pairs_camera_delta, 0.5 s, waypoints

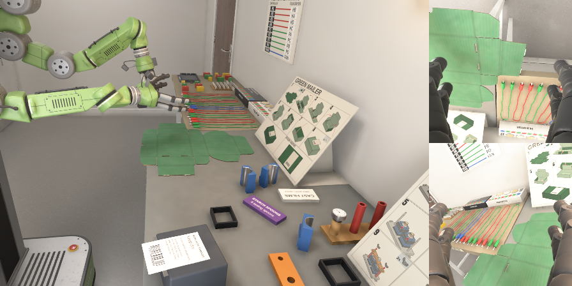R -142 -183 1076, 76 -18 63, 55 68 -48, 126, tips 18 -74 147, 18 74 147, -18 74 147, -18 -74 147. L -257 -210 1248, 20 91 38, -18 -34 92, 126, tips 18 74 147, 18 -74 147, -18 -74 147, -18 74 147. Base. Camera 1353, 7 -91 -41

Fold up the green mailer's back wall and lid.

R: position x=+3 y=+1 z=+2 rotation rx=-0.1 ry=+0.0 rz=+0.0 thumb thumb_x=+0 thumb_y=+0 thumb_z=+0 index index_x=+0 index_y=+0 index_z=+0 middle middle_x=+0 middle_y=+0 middle_z=+0 ring ring_x=+0 ring_y=+0 ring_z=+0 | L: position x=+3 y=+1 z=+2 rotation rx=-0.1 ry=-0.1 rz=+0.2 | base forward=+18 left=+1 turn_left=-0.7
